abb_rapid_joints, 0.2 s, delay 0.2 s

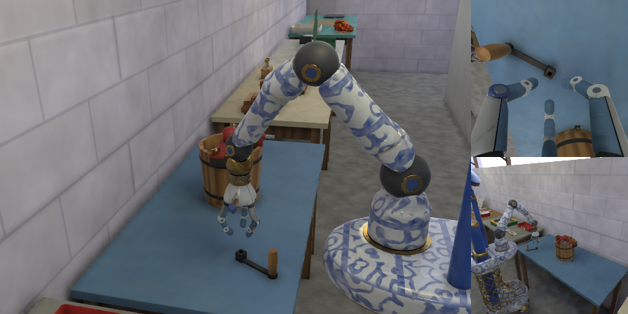R joints -14 34 -25 115 25 36 1, 471 -51 108, 0 0 -100, 88 -48 0, 42, tips 0 -29 147, 25 15 146, -25 14 146. Torso joints 523. Base. Camera 191 1034 814, 24 -89 -40, -97 -25 -2
MoveAbsJ [-13.6,34.2,-25.3,115.4,24.6,35.7,0.7], vmax, fine, tool0;
g_MoveTo 42.2;
Set_thumb [0.0,-29.4,146.7];
Set_index [25.2,14.6,146.3];
Set_middle [-24.9,14.4,146.4];
Set_torso [522.9];
Set_base [0.0,0.0,0.0];

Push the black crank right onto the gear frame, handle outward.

MoveAbsJ [-9.4,43.1,-20.3,114.7,31.0,27.7,-5.4], vmax, fine, tool0;
g_MoveTo 41.5;
Set_thumb [0.0,-28.0,146.7];
Set_index [24.4,14.1,146.3];
Set_middle [-24.1,14.0,146.4];
Set_base [0.1,0.0,0.0];
